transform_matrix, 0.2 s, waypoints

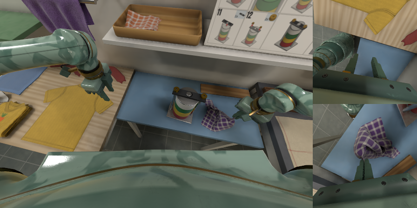R 322 -401 102, 11 -1 -99, 72 69 8, 2. L 386 204 212, 0 1 -100, 99 -16 0, 40. Base. Camera 128 -1 586, 48 0 -88, -1 -100 0
right matrix: -0.681 0.723 0.111 0.322 0.728 0.686 -0.005 -0.401 -0.080 0.077 -0.994 0.102; gripper: 0.002
left matrix: 0.162 0.987 -0.002 0.386 0.987 -0.162 0.005 0.204 0.005 -0.003 -1.000 0.212; gripper: 0.040
base: 0.000 0.000 0.000

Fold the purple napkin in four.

right matrix: -0.658 0.749 0.081 0.309 0.751 0.660 -0.005 -0.395 -0.057 0.057 -0.997 0.113; gripper: 0.000
